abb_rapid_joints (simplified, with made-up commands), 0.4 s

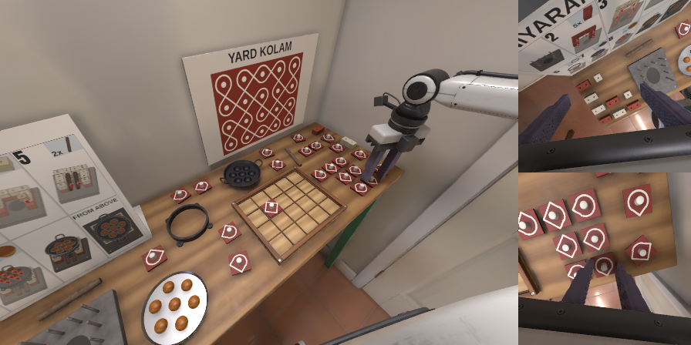R joints 112 71 -121 91 97 -80 20, 449 -463 29, 0 0 -100, -6 -100 0, 40. L joints 31 117 -8 117 123 -100 21, 276 430 238, 0 0 -100, 0 -100 0, 128. Torso joints 329. Base. Head -16 45. Camera 148 -22 451, 68 -19 -71, -27 -96 0
T_ROB_R: MoveAbsJ [112.3,71.4,-121.3,90.6,97.2,-80.1,20.2], v10, fine, tool0;
T_ROB_R: g_MoveTo 40.5;
T_ROB_L: MoveAbsJ [31.2,117.2,-8.5,117.3,122.6,-100.1,20.7], v10, fine, tool0;
T_ROB_L: g_MoveTo 128.0;
Set_torso [329.1];
Set_base [0.0,0.0,0.0];
Set_head [-15.9,45.0];

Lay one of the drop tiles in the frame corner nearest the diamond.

T_ROB_R: MoveAbsJ [111.9,71.7,-121.4,91.3,96.5,-79.0,20.8], v20, fine, tool0;
T_ROB_R: g_MoveTo 0.5;
